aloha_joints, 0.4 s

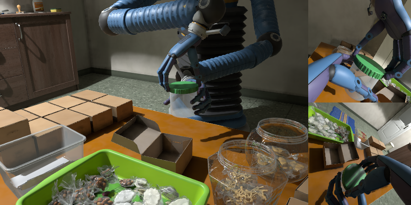R joints 72 44 -60 91 39 -115 120, 820 -387 198, 0 9 -100, 4 -100 -9, 87, tips 16 2 146, 22 104 142, 6 104 142, -11 97 138. L joints 63 -9 -83 64 141 65 -12, 827 -403 138, 69 -68 -25, -72 -68 -16, 86, tips 17 14 143, 24 -86 146, 2 -86 143, -19 -86 140. Torso joints 168. Camera 1600 -625 434, -93 16 -34, 18 98 -3
[1.093, -0.165, -1.455, 1.119, 2.468, 1.143, -0.205, 0.74, 0.017, 0.014, 0.143, 0.024, -0.086, 0.146, 0.002, -0.086, 0.143, -0.019, -0.086, 0.140, 1.253, 0.762, -1.040, 1.588, 0.688, -2.003, 2.090, 0.74, 0.016, 0.002, 0.146, 0.022, 0.104, 0.142, 0.006, 0.104, 0.142, -0.011, 0.097, 0.138, 0.168]

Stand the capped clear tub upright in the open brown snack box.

[1.094, -0.165, -1.454, 1.121, 2.470, 1.145, -0.209, 0.61, 0.016, -0.007, 0.148, 0.024, -0.076, 0.145, 0.003, -0.074, 0.139, -0.017, -0.073, 0.137, 1.242, 0.759, -1.020, 1.589, 0.677, -2.010, 2.073, 0.61, 0.022, 0.026, 0.147, 0.023, 0.097, 0.143, 0.005, 0.091, 0.141, -0.009, 0.091, 0.137, 0.168]
